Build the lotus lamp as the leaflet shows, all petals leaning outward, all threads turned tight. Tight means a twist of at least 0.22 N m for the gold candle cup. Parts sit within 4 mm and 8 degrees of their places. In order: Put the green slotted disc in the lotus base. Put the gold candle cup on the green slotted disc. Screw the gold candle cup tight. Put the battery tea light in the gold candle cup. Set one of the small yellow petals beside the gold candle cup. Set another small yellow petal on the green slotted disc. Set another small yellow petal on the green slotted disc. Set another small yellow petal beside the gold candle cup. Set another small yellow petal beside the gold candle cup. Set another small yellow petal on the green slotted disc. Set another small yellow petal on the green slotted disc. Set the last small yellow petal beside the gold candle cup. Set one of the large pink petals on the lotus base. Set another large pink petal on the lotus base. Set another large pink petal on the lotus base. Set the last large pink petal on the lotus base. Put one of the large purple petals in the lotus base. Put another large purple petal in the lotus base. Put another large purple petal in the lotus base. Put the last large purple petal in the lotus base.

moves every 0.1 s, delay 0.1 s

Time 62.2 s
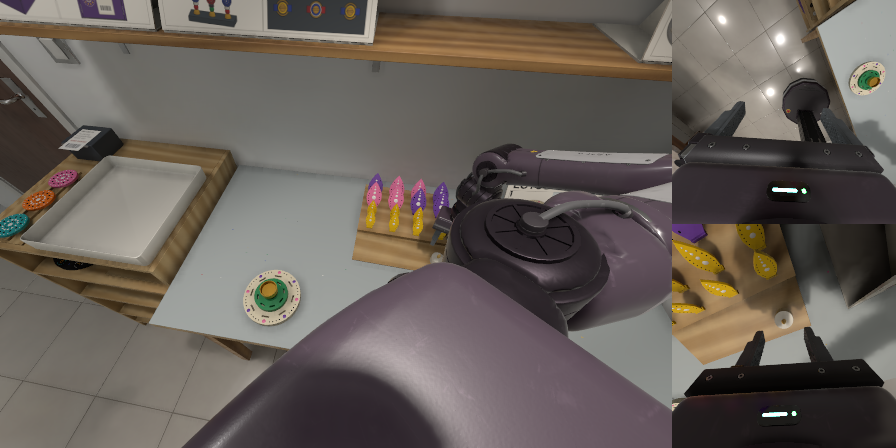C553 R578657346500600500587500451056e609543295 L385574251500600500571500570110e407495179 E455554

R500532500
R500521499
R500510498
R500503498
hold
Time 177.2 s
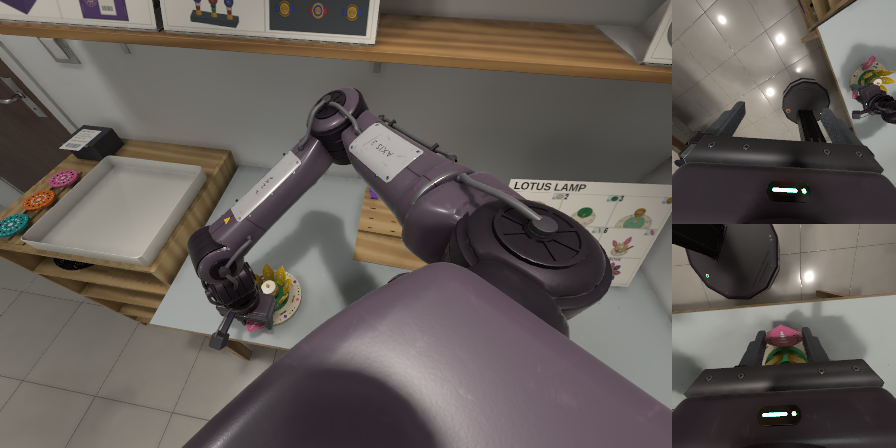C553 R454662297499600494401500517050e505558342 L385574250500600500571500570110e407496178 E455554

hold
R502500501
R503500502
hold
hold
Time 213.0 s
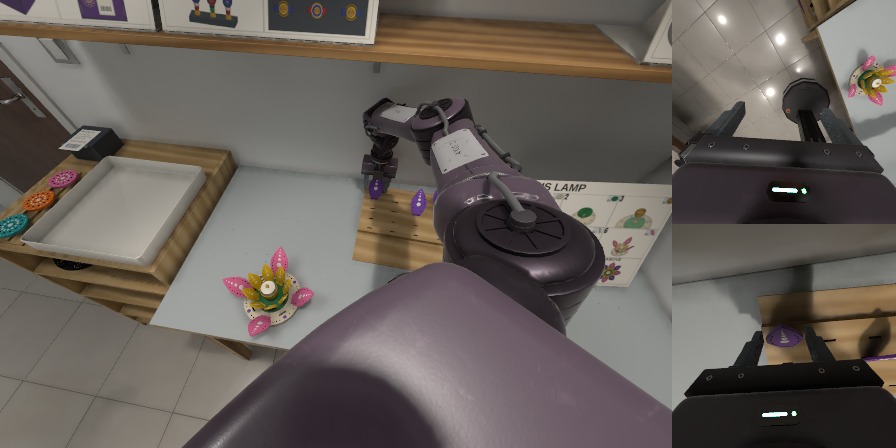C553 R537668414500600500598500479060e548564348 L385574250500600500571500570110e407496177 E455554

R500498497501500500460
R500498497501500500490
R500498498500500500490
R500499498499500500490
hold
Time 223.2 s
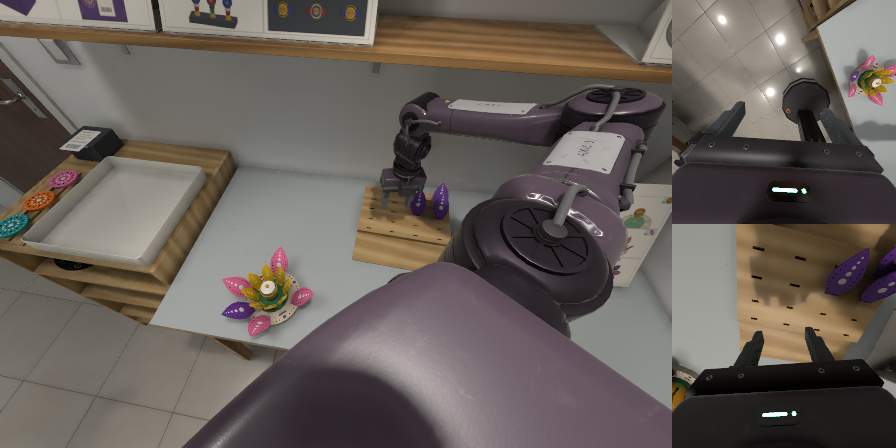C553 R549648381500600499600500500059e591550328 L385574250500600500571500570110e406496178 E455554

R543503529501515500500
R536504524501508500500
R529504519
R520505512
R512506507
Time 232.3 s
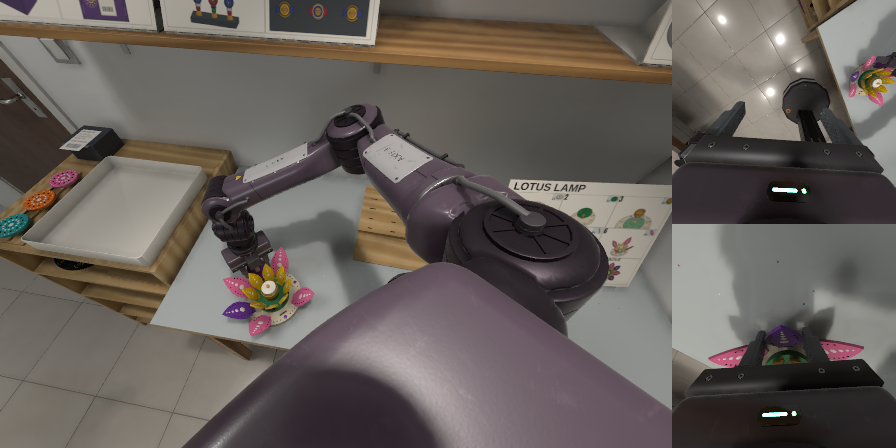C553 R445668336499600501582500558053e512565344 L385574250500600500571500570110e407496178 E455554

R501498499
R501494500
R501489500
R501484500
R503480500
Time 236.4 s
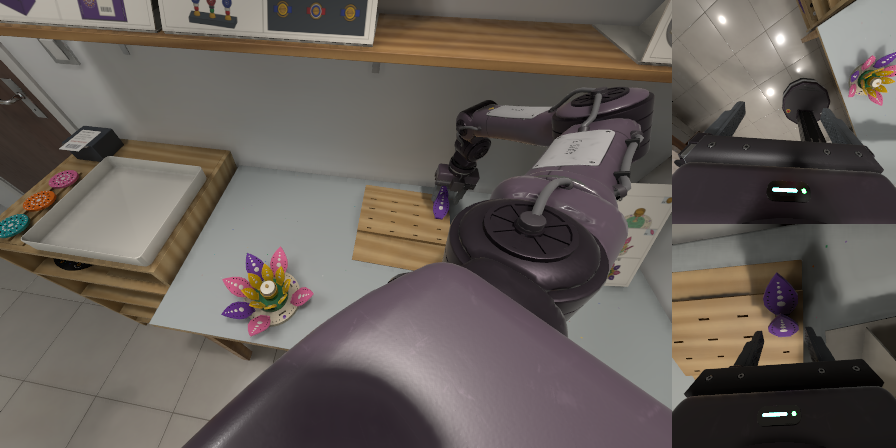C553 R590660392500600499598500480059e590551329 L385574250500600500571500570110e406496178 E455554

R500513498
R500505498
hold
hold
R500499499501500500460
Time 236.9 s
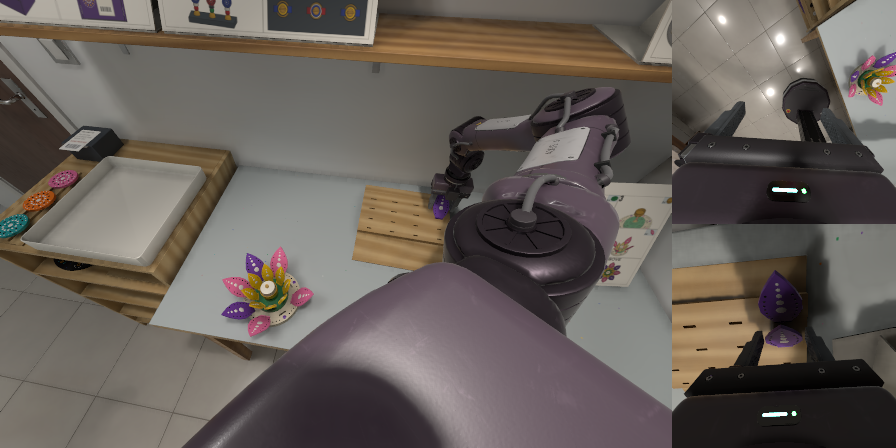C553 R590667392500600499598500480059e587552331 L385574250500600500571500570110e406496178 E455554

R500499499501500500460
R500499499500500500460
hold
R500499498500500500460
R501498498500500500490
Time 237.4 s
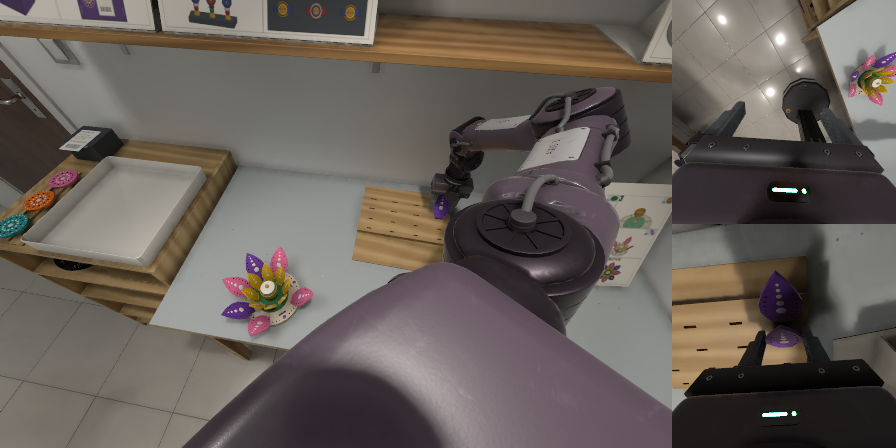C553 R590668392500600500598500480051e587552331 L385574250500600500571500570110e406496178 E455554

R501498498500500500490
R500499498500500500490
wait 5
R500495499
R500490499
R500487499
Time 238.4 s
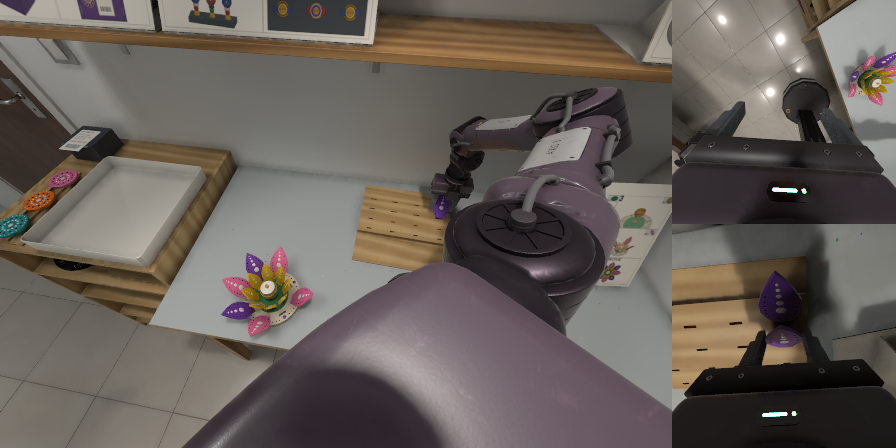C553 R590667392500600500598500480050e587552331 L385574250500600500571500570110e406496178 E455554

R499486497
R492483488
R483481477500499500500
R472484467500494500500
R464488461500487500500e519497479
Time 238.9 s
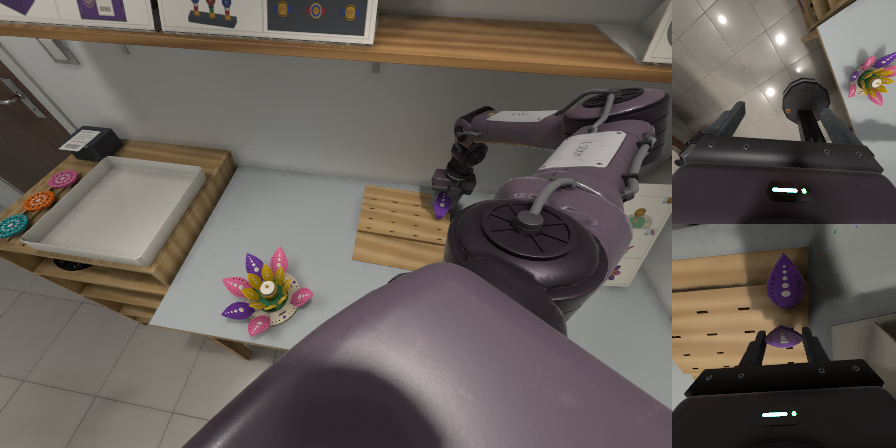C553 R586659387500600500598500480050e594549324 L385574250500600500571500570110e406496178 E455554

R459492459499474500500e513499483
R457495459499462500500e507498489
R459497461499455500500e504497494
R461498463499452500500
R461498463498451500500
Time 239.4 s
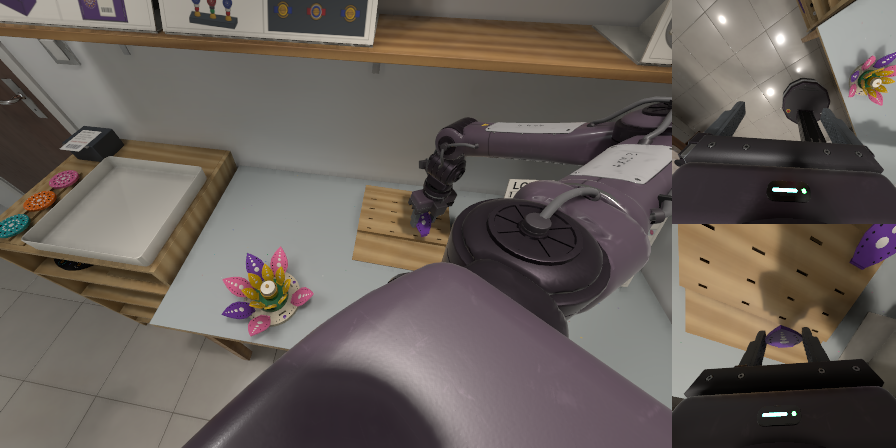C553 R564655366501600500593499536050e601547315 L385574251500600500571500570110e406496178 E455554

R462497463498451500500
R462497463499451501500
R462498463499451501500
R462497464498451501500
R463497464498451500500
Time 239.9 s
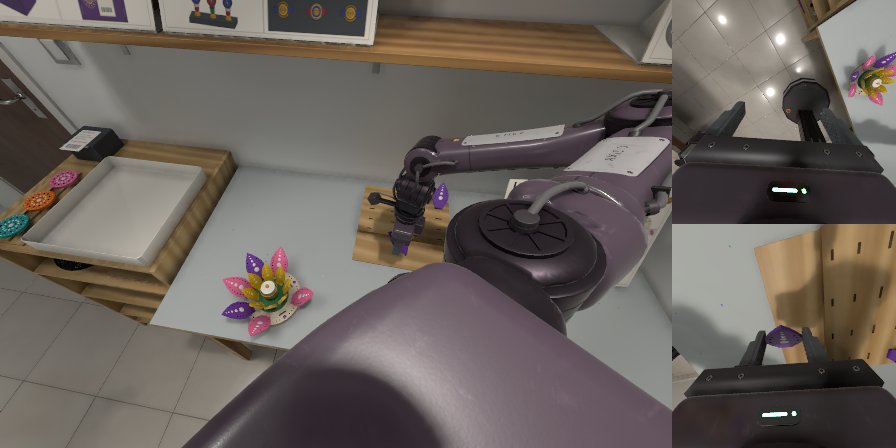C553 R542654346501600499524501597050e598546319 L385574251500600500571500570110e406496178 E455554

R462498464499451501500
R462498463498451501500
R462497463498451501500
R462498464498451501500e461515531
R462498464498451502500e454513530
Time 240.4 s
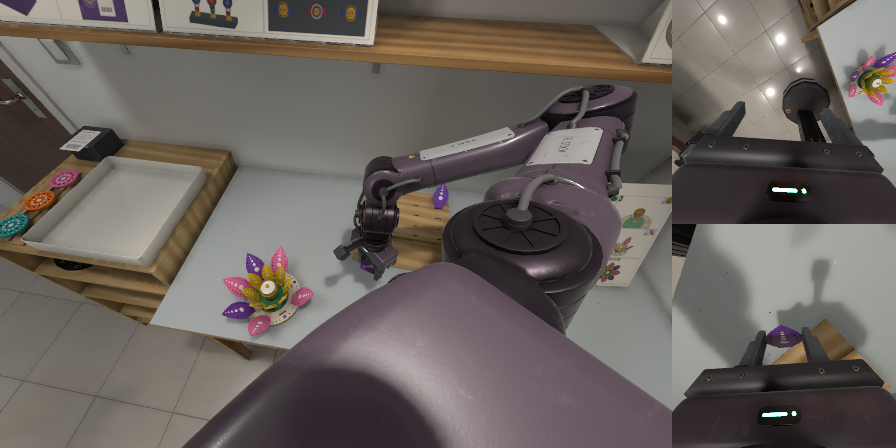C553 R521653327502600497434504575050e586552333 L385574251500600500571500570110e407496178 E455554

R462497464498451502500
R463497464498451502500
R462498463498452502500
R458500463498455502500e423507515
R455502466498459502500e416495509
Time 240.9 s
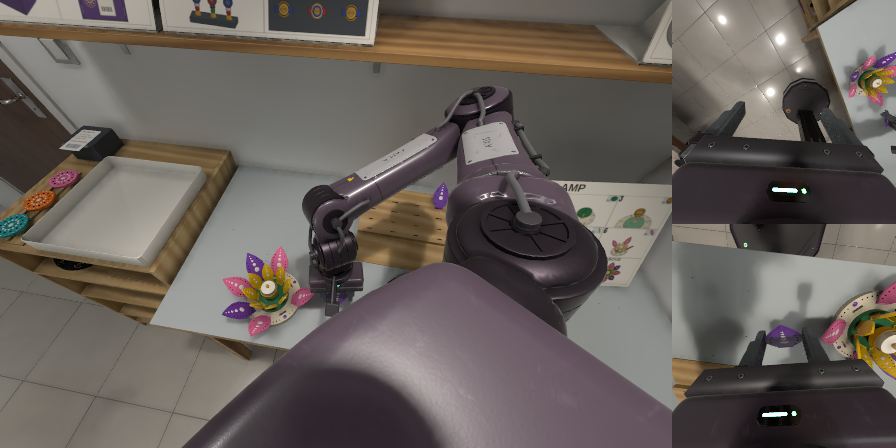C553 R500652307503600495401503489050e556560347 L385574250500600500571500570110e407496178 E455554

R453507475499469501500e424494501
R456512486499481501500e443501493
R464515498499491501500
R474517508
R483514511
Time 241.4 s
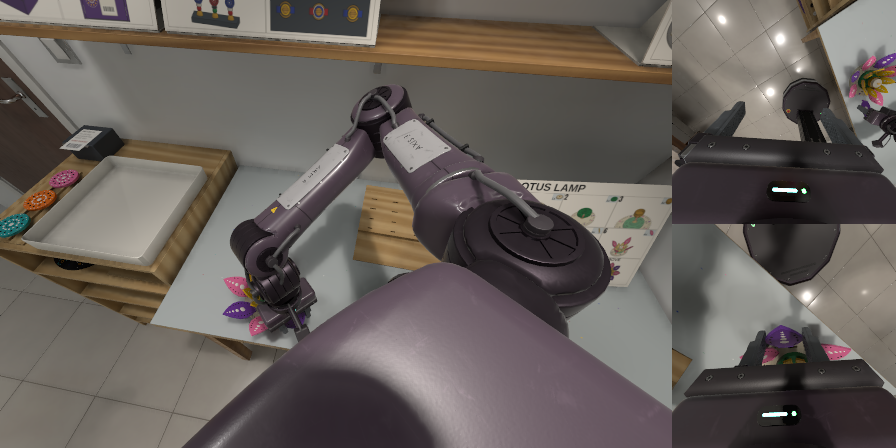C553 R476658297504600495418501442050e522560348 L385575250500600500571500570110e408496178 E455554

R491510510
R496505506
hold
R501500500
hold
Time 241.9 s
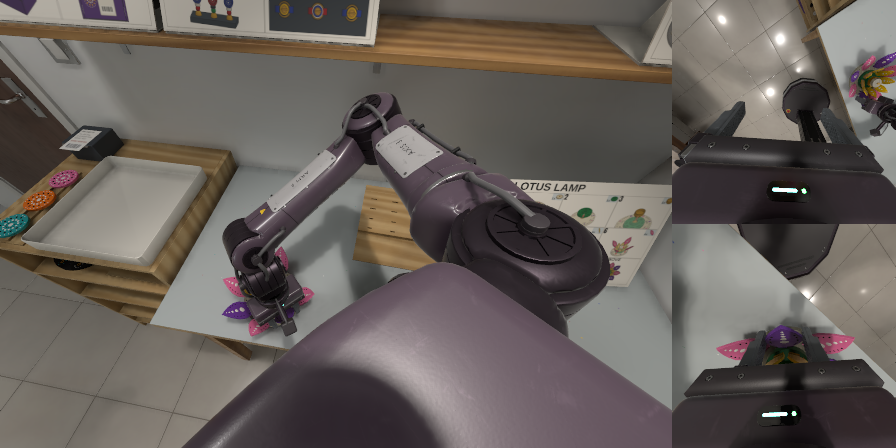C553 R470663301504600495418500442050e519562347 L385574250500600500571500570110e407496178 E455554

hold
hold
R501502500
R501504500
R501505499
R501505499
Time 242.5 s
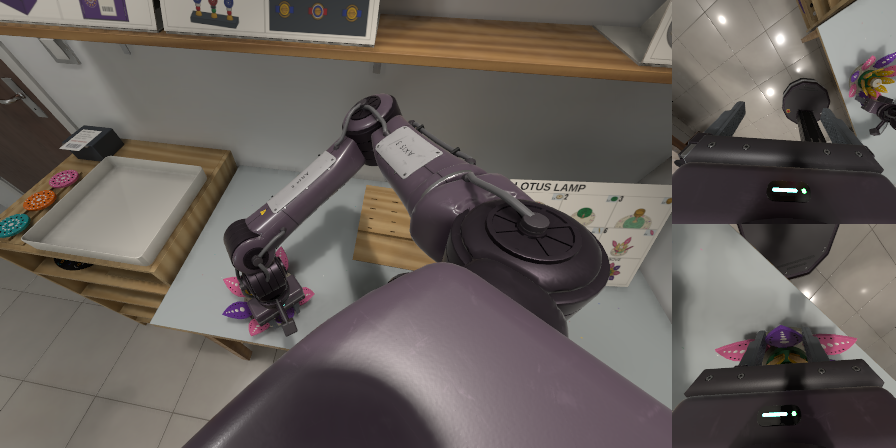C553 R470664301504600495418500443050e519562347 L385574250500600500571500570110e407496178 E455554

hold
hold
hold
R501504499502500502500
R501507499504500503510
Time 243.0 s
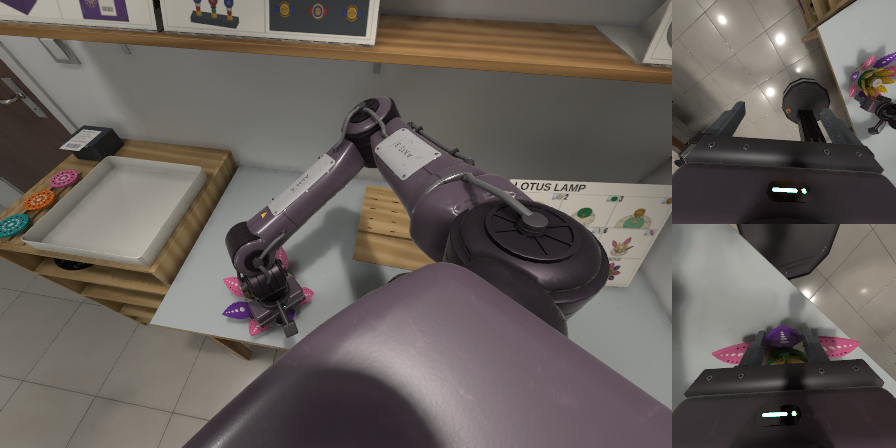C553 R470665301504600495418500443050e519563346 L385574250500600500571500570110e407496178 E455554

R501505499503500502506
hold
R501500500
R501499500
R501495500
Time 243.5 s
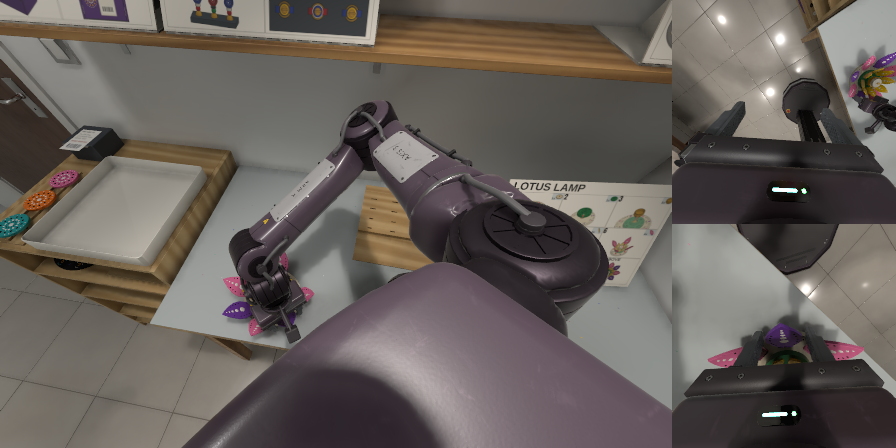C553 R470667301501600499418500442060e518564346 L385574250500600500571500570110e407496178 E455554

R501489500
R501484500
R502481501
R508475506
R518471513500501500500
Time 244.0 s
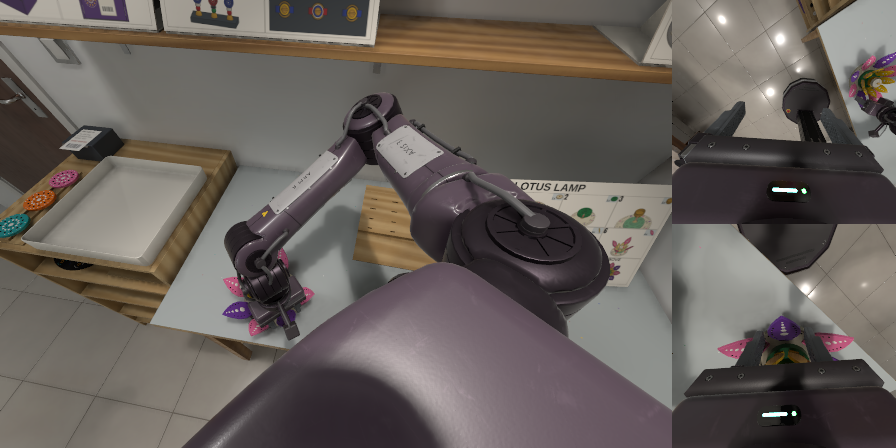C553 R470661301501600499418500442056e520561347 L385574250500600500571500570110e407496178 E455554

R531475524501508500500e543480510
R543483534501517499503e558482507
R548491539501530499500
R549496539502543500500
R547499538503550500500
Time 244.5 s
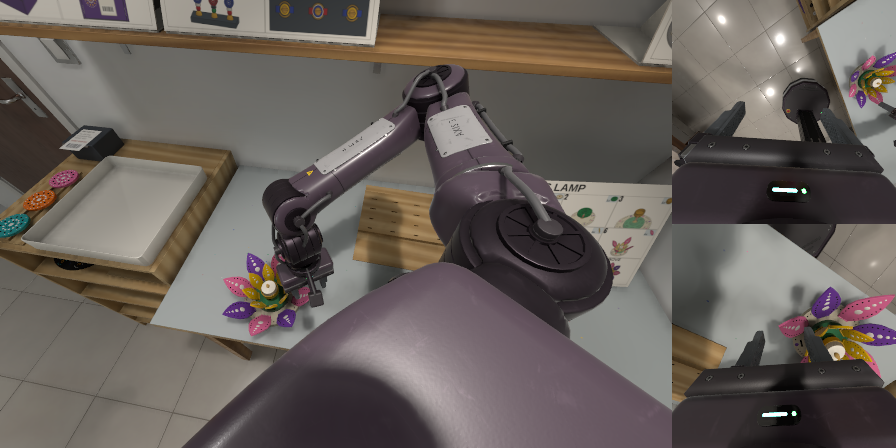C553 R488650316501600500406501467056e546552350 L385574250500600500571500570110e407496178 E455554

R545500536503552500500
R544500535504552500500
R543499535504552501500
R543499535504552502500
R544500535503552502500
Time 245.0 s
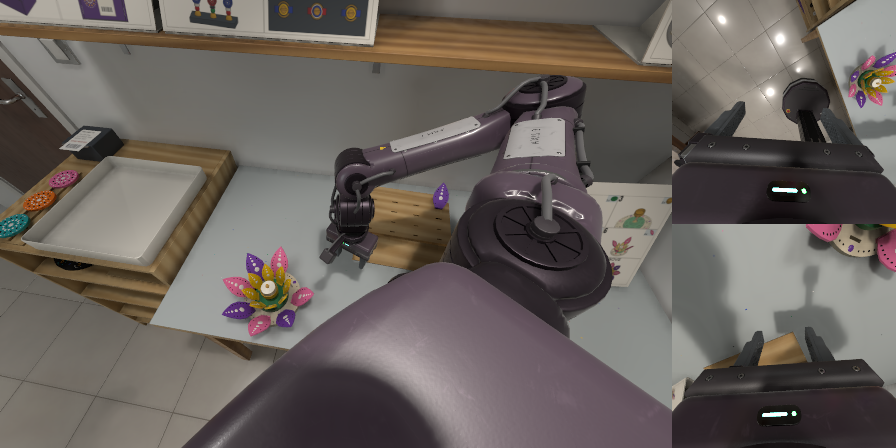C553 R513650336502600504421498561059e579551337 L385574250500600500571500570110e407496178 E455554

R544500535503552503500
R543499535504552503500
R543499535504552504500e521501476 Le499500502
R543499535504552505500e518503477
R542499535504552505500e513502483
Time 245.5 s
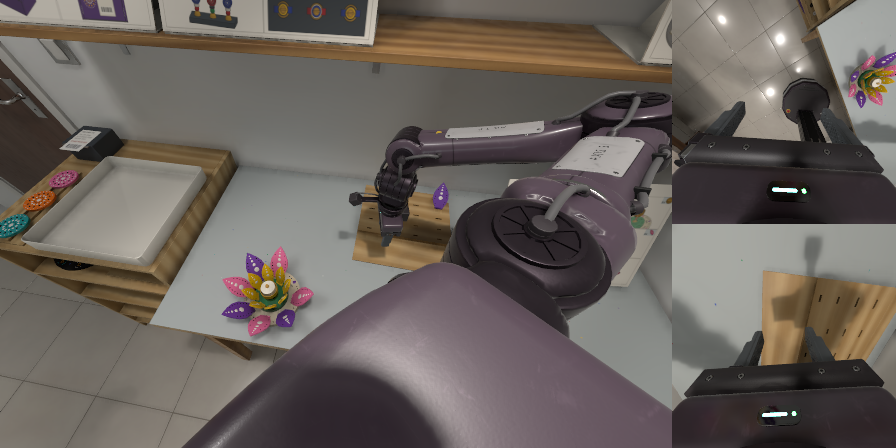C553 R537650356502600509511491599059e596550321 L385574251500600500571500570110e406496178 E455554

R543500535504552505500e508501488
R543499535504552506500e506503490
R543499535504552506500e504503494
R545499536505551506500e501503498
R546499537504548507500e499504501
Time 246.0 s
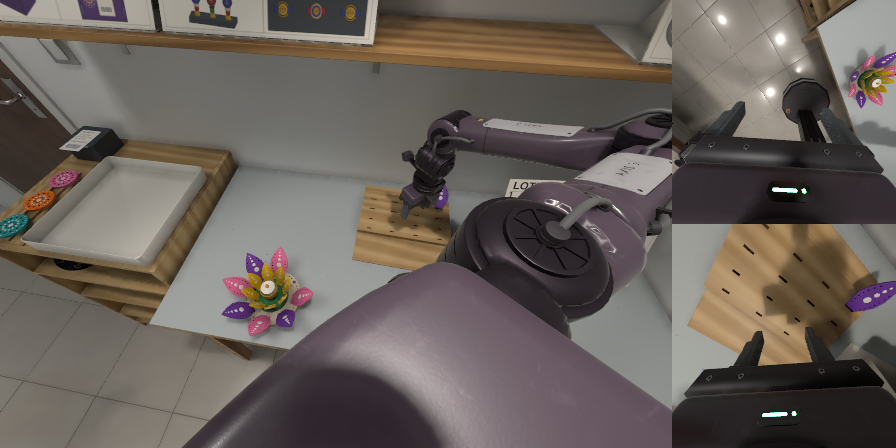C553 R562650376503599513591492542059e601551314 L385574251500600500571500570110e406496178 E455554

R545499536503538506500
R542500534503526503500
R536502528502514501500
R529502523
R520503516501500500500
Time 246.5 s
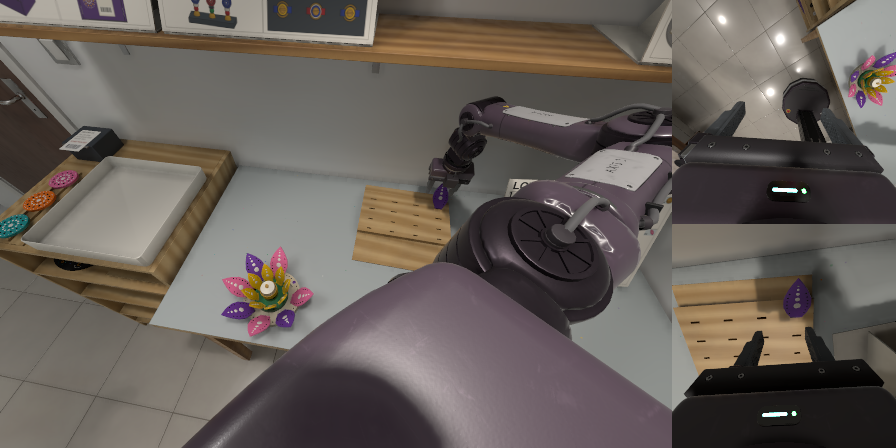C553 R585651396504599516598500480059e598551318 L385574250500600500571500570110e406496178 E455554

R513505509
R507503503
hold
hold
hold
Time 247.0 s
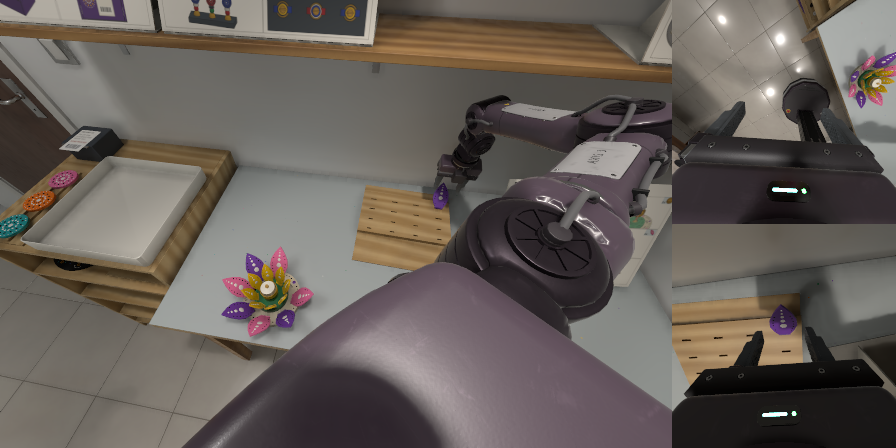C553 R592653401504598517598500480059e595551322 L385574250500600500571500570110e406496178 E455554

hold
hold
R499499498
R498499498
hold
hold
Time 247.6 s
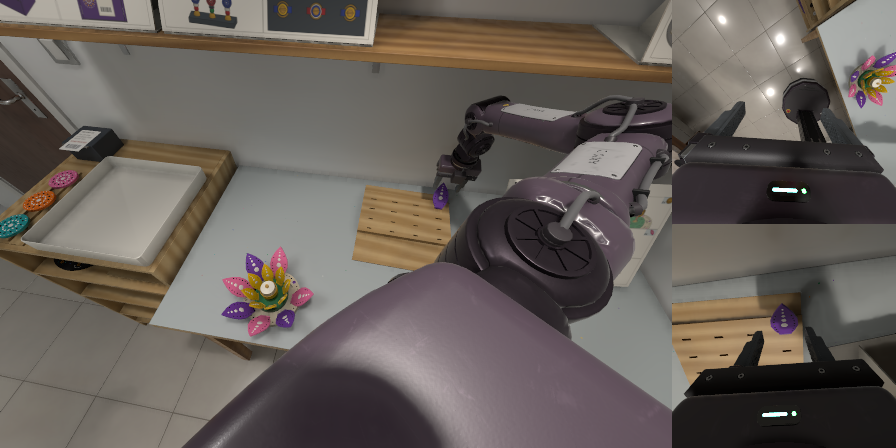C553 R592653401504598517598500480059e596551322 L385574250500600500571500570110e406496178 E455554

hold
R501512500
R501524503
R501528504
R501527504
R501518501
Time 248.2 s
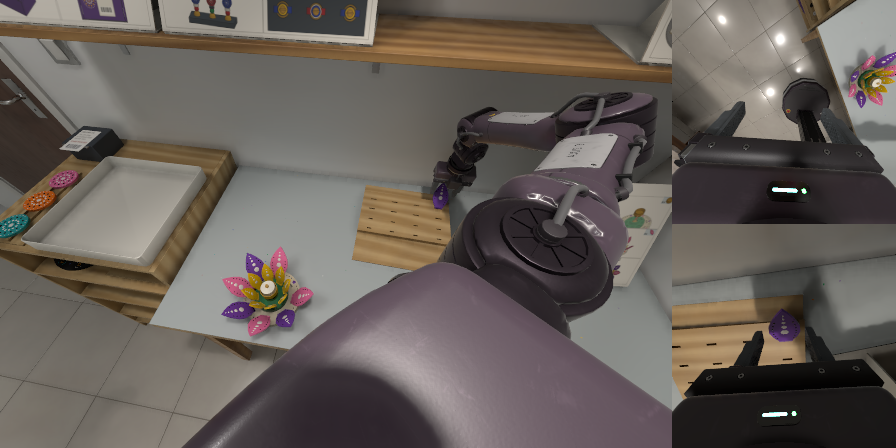C553 R592662402504598517598500480059e591551328 L385574250500600500571500570110e406496178 E455554

R500508499
R500502499
hold
hold
R500499499500501500460
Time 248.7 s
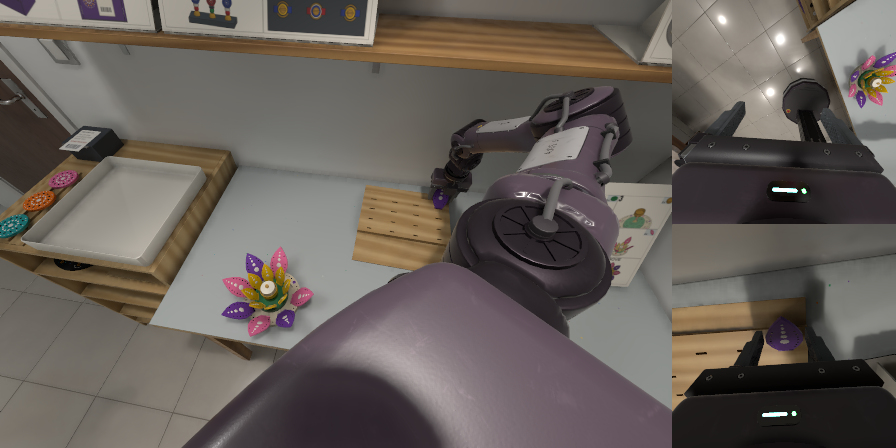C553 R592668403504598517598500480059e587552331 L385574250500600500571500570110e406496178 E455554

R500499499500501500460
R500498498500500500460
R500498498
hold
R500499498500500500490
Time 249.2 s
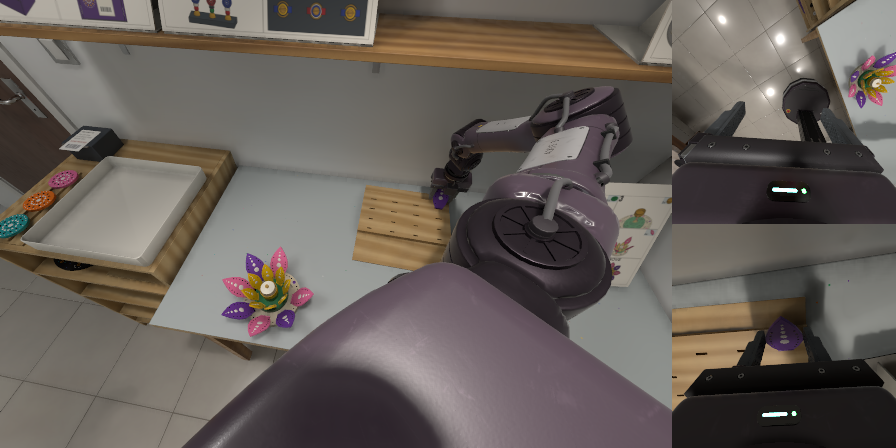C553 R592668403504598517598500479051e587552331 L385574250500600500571500570110e406496178 E455554

R500499498500500500490
R500499498500500500490
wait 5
R500495499
R500491499
R500487499
R498485497
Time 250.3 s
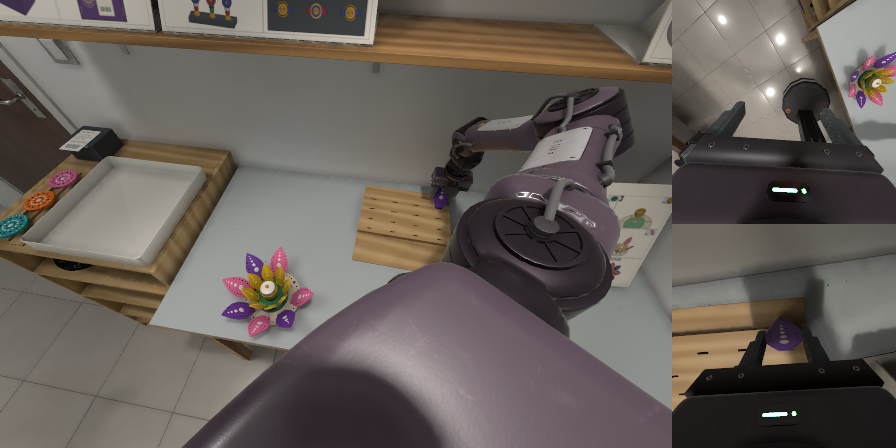C553 R592666403504598517598500479050e588552330 L385574250500600500571500570110e406496178 E455554

R490483489
R479483480500498500500
R466486472499487498500
R457490469499475495500
R458495472498464492500
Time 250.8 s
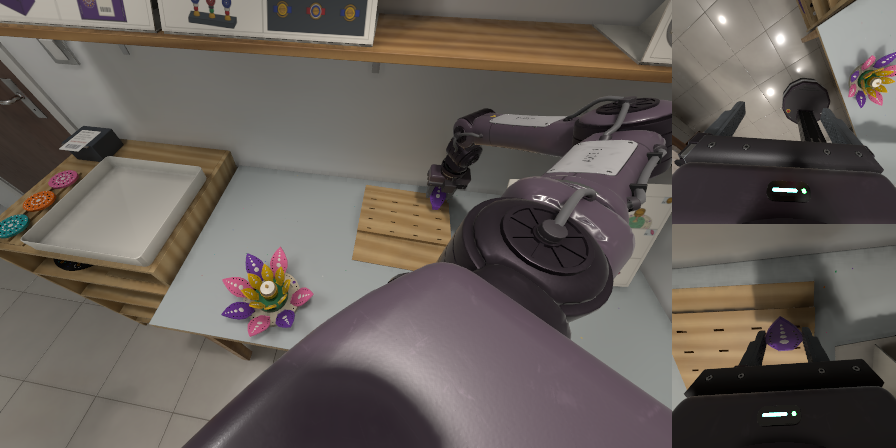C553 R583658396503598517599499488050e596551322 L385574250500600500571500570110e406496178 E455554

R463499476497455491500
R468500480497451491500
R472500481497451491500
R473500481496451490500
R472500482496451490500
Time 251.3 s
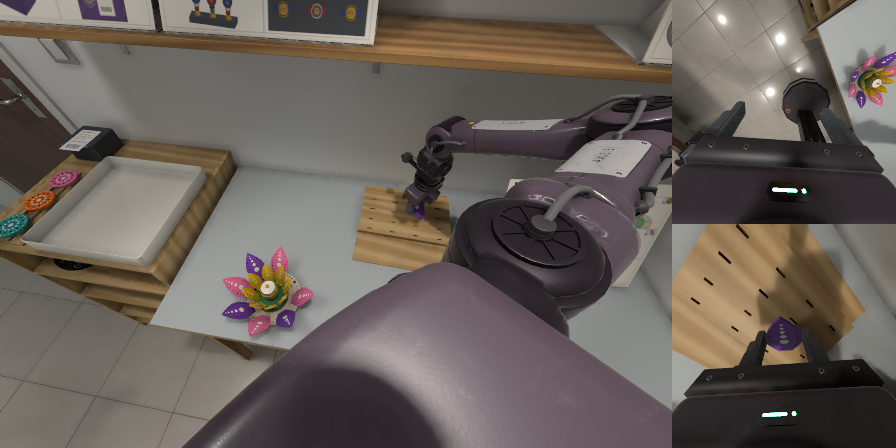C553 R563657383506598516574484566050e597549321 L385574250500600500571500570110e406496178 E455554

R472500482496451491500
R472500482496451491500
R473499482496451491500
R473500482495451491500
R473500482495452491500
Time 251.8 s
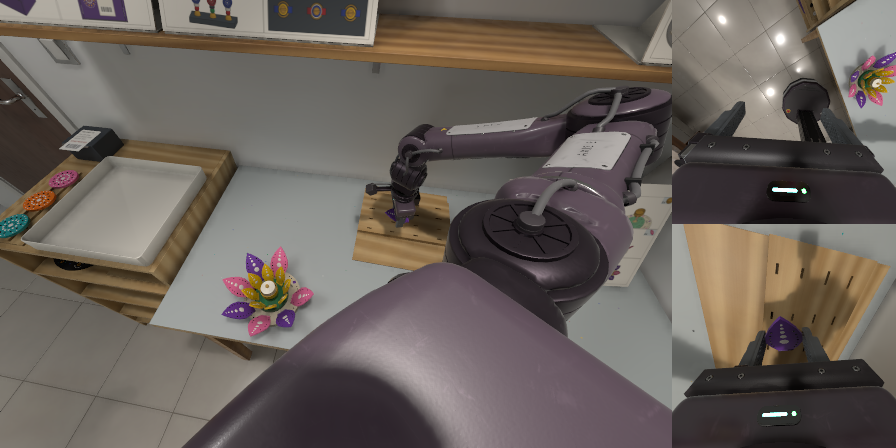C553 R548658374509598516486486598050e592549326 L385574250500600500571500570110e406496178 E455554

R472500482495452491500
R473499482495451491500
R473499483495451491500
R472500482494451491500e478505518
R472500482493451491500e475503518
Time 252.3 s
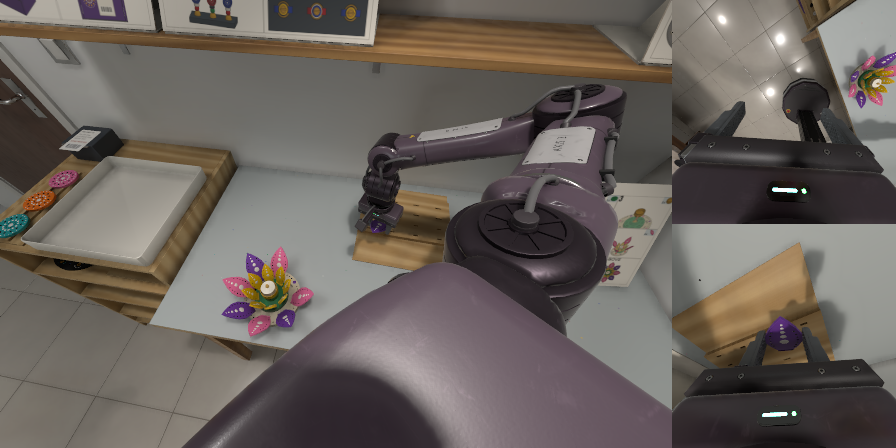C553 R532658365512598515411503546050e585552333 L385574250500600500571500570110e407496178 E455554

R472499483493451491500e474502518
R473501481493451491500e472503517
R473500482493451492500e470503515
R473499482493452492500e468502514
R473499482492452492500e465502513
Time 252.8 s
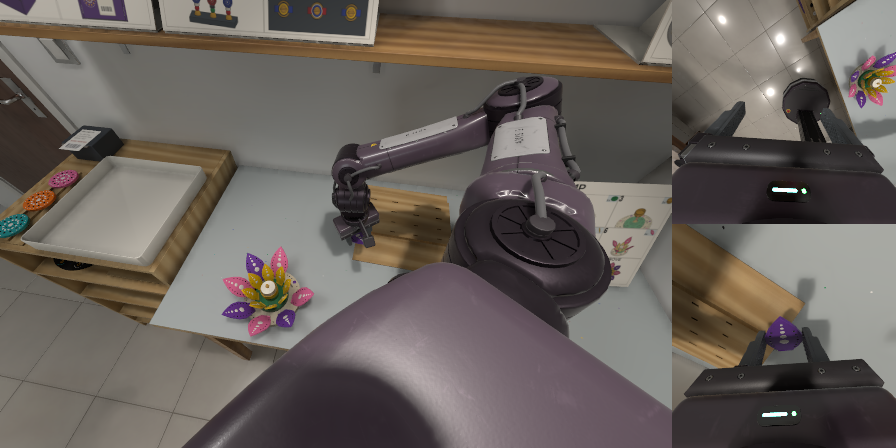C553 R517658356514598514414520453050e571553342 L385574250500600500571500570110e407496178 E455554

R473500482492452491500e465502513
R473500483492451492500e462501510
R472500482492451492500
R471500481491452492500
R468500480491453492500
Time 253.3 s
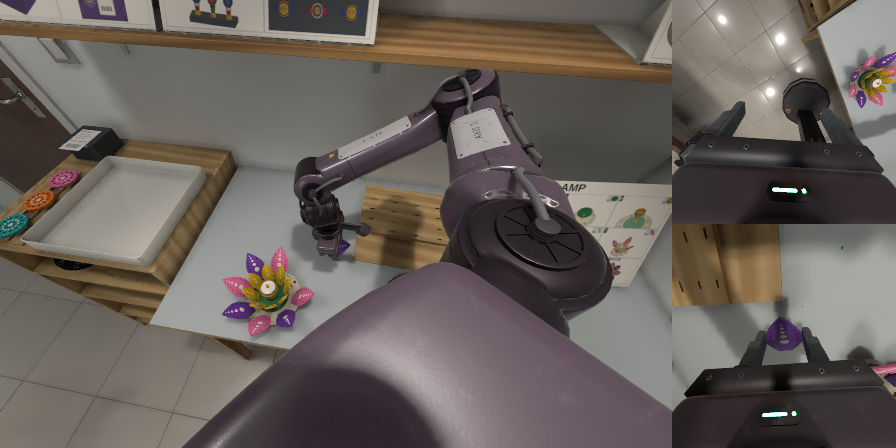C553 R501659346517597514492516402050e551553349 L385574250500600500571500570110e407496178 E455554

R463501477492459493500e449500502
R461502475494469495500e445497498
R465503478497482497500
R471504481499493499500e461501493
R480505486e469497493
